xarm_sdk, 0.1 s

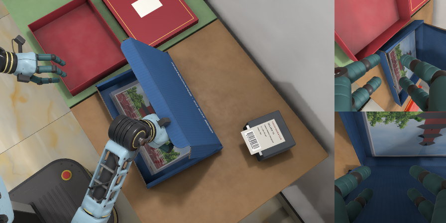R 517 -139 174, 52 -7 -85, 14 99 0, 51, tips 18 -34 131, 19 34 131, -19 33 131, -19 -34 131. L 363 211 148, 66 -35 -67, 59 -31 75, 26, tips 19 21 131, 19 -21 131, -19 -21 131, -19 21 131. Base. Camera 334 -349 1221, 19 23 -95, 80 -61 1
right.set_servo_cartesian([517.2, -139.5, 174.2, 179.9, 31.9, 172.0])
right.set_gripper_position(390)
right.move_thumb(18.2, -33.7, 131.0)
right.move_index(18.6, 33.7, 130.9)
right.move_middle(-18.6, 33.3, 131.3)
right.move_ring(-18.6, -33.6, 131.1)
left.set_servo_cartesian([362.6, 211.3, 148.5, 131.7, 0.1, 61.7])
left.set_gripper_position(195)
left.move_thumb(18.5, 20.7, 131.0)
left.move_index(18.6, -21.2, 131.0)
left.move_middle(-18.6, -20.8, 131.3)
left.move_ring(-18.6, 20.9, 131.0)
base.move(0.0, 0.0, 0.0)

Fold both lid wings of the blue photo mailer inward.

right.set_servo_cartesian([518.2, -139.5, 173.7, 179.9, 31.8, 172.1])
right.set_gripper_position(386)
right.move_thumb(18.2, -33.9, 131.1)
right.move_index(18.6, 34.1, 131.0)
right.move_ring(-18.6, -34.1, 131.1)
left.set_servo_cartesian([363.2, 211.2, 148.2, 131.8, 0.1, 61.7])
left.move_thumb(18.5, 20.9, 131.1)
left.move_middle(-18.6, -20.6, 130.5)
left.move_ring(-18.6, 21.3, 131.1)
base.move(-0.3, 2.3, 0.2)
